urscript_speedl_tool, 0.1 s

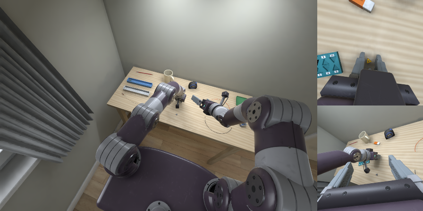R 249 615 451, -25 50 83, 91 40 3, 94. L 169 859 629, 15 93 34, 92 0 -39, 30. Camera 879, 0 83 56, 100 0 0

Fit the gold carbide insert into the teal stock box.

speedl(in_tool([0.000, 0.000, 0.000, 0.00, 0.00, 0.00]), a=5) # right
rq_move(0) # right
speedl(in_tool([-0.004, -0.003, 0.013, 0.00, 0.00, 0.00]), a=5) # left
rq_move(175) # left
